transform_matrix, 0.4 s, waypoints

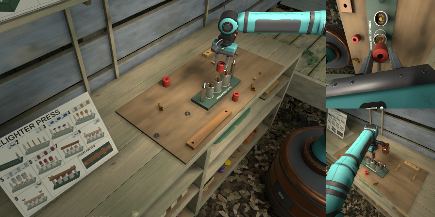R 733 108 187, 0 -1 -100, 100 -3 0, 38. Camera 513 1213 960, 31 -64 -70, -90 -44 0
matrix: 0.033 0.999 -0.003 0.733 0.999 -0.033 -0.005 0.108 -0.005 -0.003 -1.000 0.187; gripper: 0.038

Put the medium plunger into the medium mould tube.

matrix: 0.001 1.000 0.002 0.732 1.000 -0.001 0.000 0.115 0.000 0.002 -1.000 0.150; gripper: 0.028
